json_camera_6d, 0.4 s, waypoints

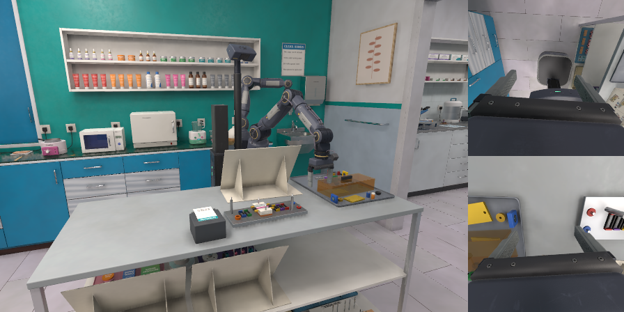R 410 126 1235, 2 97 23, -91 11 -40, 106. L 420 -341 2056, 1 97 23, 26 22 -94, 110. Base. Camera 537, -1 -97 -23
{"right": {"position": [0.410, 0.126, 1.235], "rotation": [0.418, 0.201, -0.886, -0.908, 0.110, -0.404], "gripper": 0.106}, "left": {"position": [0.420, -0.341, 2.056], "rotation": [0.965, -0.073, 0.251, 0.261, 0.223, -0.939], "gripper": 0.110}, "base": [0.000, 0.000, 0.000]}

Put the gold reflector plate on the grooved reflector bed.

{"right": {"position": [0.560, 0.123, 1.283], "rotation": [0.455, 0.200, -0.868, -0.890, 0.116, -0.440], "gripper": 0.106}, "left": {"position": [0.420, -0.341, 2.056], "rotation": [0.965, -0.073, 0.251, 0.261, 0.221, -0.940], "gripper": 0.110}, "base": [0.000, 0.000, 0.000]}
